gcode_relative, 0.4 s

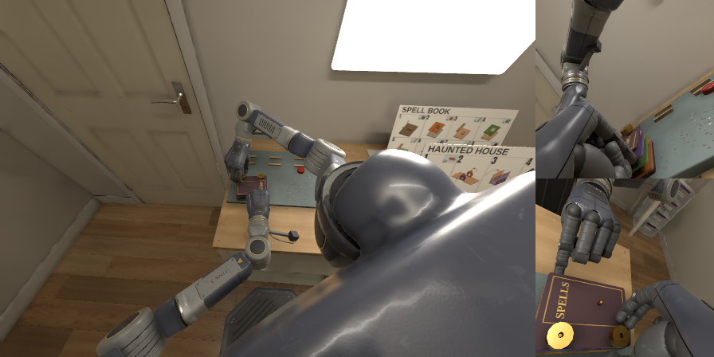R 496 -275 71, 0 0 -100, -40 92 0, 35, tips 15 22 124, 23 72 126, 6 72 126, -10 40 66, -21 39 60. L 376 -281 52, 52 -44 -73, -56 47 -68, 0, tips 21 -44 80, 18 -47 124, 6 -43 74, -10 -40 66, -22 -39 60. Base. Head -41 52. Camera 91 -51 627, 46 -41 -79, -66 -75 0

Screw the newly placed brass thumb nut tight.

T1 G91 G1 X-0.5 Y-0.4 Z0.1 A0.0 B-0.1 C0.1 S34.9
T2 G91 G1 X0.0 Y0.0 Z0.0 A0.0 B0.0 C0.0 S0.2
